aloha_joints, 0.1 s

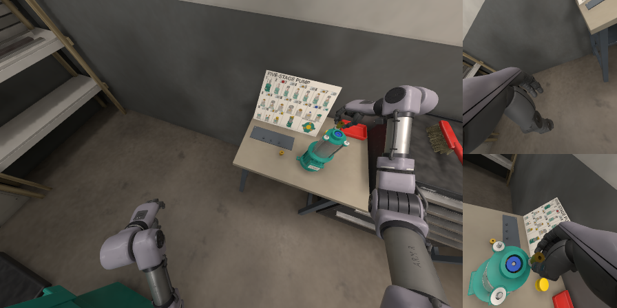R joints 44 42 72 55 -89 -32, 594 -544 1054, -1 0 -100, 92 39 -1, 16, tips 14 32 124, 22 64 125, 5 63 125, -11 40 60, -27 38 55. L joints -15 -8 140 -7 -88 -9, 346 262 915, -1 6 -100, -100 2 1, 60, tips 15 -10 125, 24 -84 126, 5 -84 125, -14 -85 122, -36 -84 109. Torso joints 478. Base. Camera 225 -9 1574, 48 -7 -87, -14 -99 0
[-0.261, -0.134, 2.443, -0.116, -1.542, -0.151, 0.62, 0.015, -0.010, 0.125, 0.024, -0.084, 0.126, 0.005, -0.084, 0.125, -0.014, -0.085, 0.122, -0.036, -0.084, 0.109, 0.772, 0.736, 1.249, 0.954, -1.553, -0.550, 0.17, 0.014, 0.032, 0.124, 0.022, 0.064, 0.125, 0.005, 0.063, 0.125, -0.011, 0.040, 0.060, -0.027, 0.038, 0.055, 0.478, 0.000, 0.000, 0.000]

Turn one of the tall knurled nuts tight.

[-0.260, -0.133, 2.443, -0.116, -1.542, -0.150, 0.62, 0.015, -0.009, 0.125, 0.024, -0.084, 0.126, 0.005, -0.084, 0.125, -0.014, -0.085, 0.122, -0.036, -0.084, 0.109, 0.652, 0.694, 1.445, 0.648, -1.483, -0.003, 0.01, 0.018, 0.056, 0.114, 0.021, 0.052, 0.121, 0.005, 0.050, 0.119, -0.011, 0.041, 0.057, -0.027, 0.038, 0.054, 0.478, 0.000, 0.000, 0.000]
